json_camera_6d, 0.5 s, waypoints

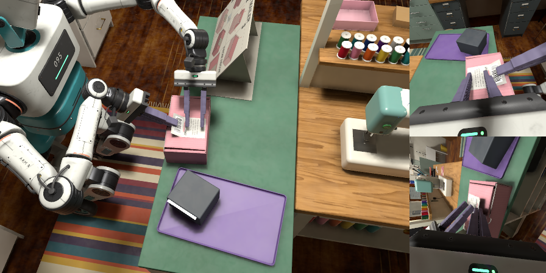R -102 -43 1068, 81 33 48, -58 37 73, 0. L -32 -43 1072, -2 97 26, -100 -4 5, 36. Base. Camera 1016, -2 -49 -87
{"right": {"position": [-0.102, -0.043, 1.068], "rotation": [-0.060, 0.869, -0.491, -0.581, 0.370, 0.725], "gripper": 0.000}, "left": {"position": [-0.032, -0.043, 1.072], "rotation": [-0.055, 0.253, -0.966, -0.998, -0.038, 0.047], "gripper": 0.036}, "base": [0.000, 0.000, 0.000]}

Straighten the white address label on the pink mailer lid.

{"right": {"position": [-0.103, -0.041, 1.073], "rotation": [-0.060, 0.868, -0.493, -0.598, 0.365, 0.714], "gripper": 0.015}, "left": {"position": [-0.032, -0.041, 1.078], "rotation": [-0.055, 0.262, -0.964, -0.998, -0.039, 0.047], "gripper": 0.036}, "base": [0.000, 0.000, 0.000]}
